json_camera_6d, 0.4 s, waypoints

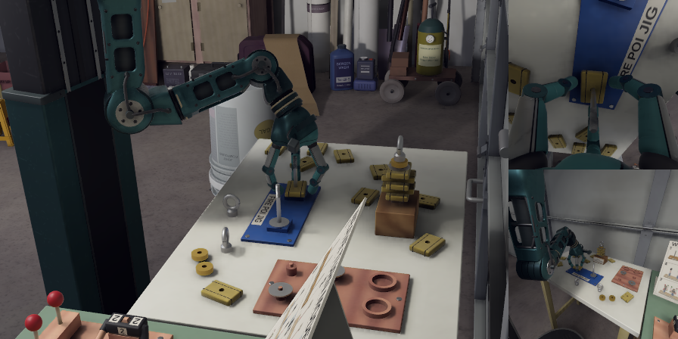R 84 28 1403, 5 91 41, -83 -19 52, 56, tips 0 -36 153, 32 18 152, -31 18 152. Base. Camera 647, -5 -91 -42
{"arm": {"position": [0.084, 0.028, 1.403], "rotation": [-0.553, 0.373, -0.745, -0.832, -0.188, 0.523], "gripper": 0.056, "thumb": [0.000, -0.036, 0.153], "index": [0.032, 0.018, 0.152], "middle": [-0.031, 0.018, 0.152]}, "base": [0.000, 0.000, 0.000]}

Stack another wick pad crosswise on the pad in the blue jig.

{"arm": {"position": [0.089, -0.007, 1.427], "rotation": [-0.446, 0.394, -0.804, -0.893, -0.140, 0.428], "gripper": 0.057, "thumb": [0.000, -0.036, 0.153], "index": [0.032, 0.019, 0.152], "middle": [-0.032, 0.019, 0.152]}, "base": [0.000, 0.000, 0.000]}
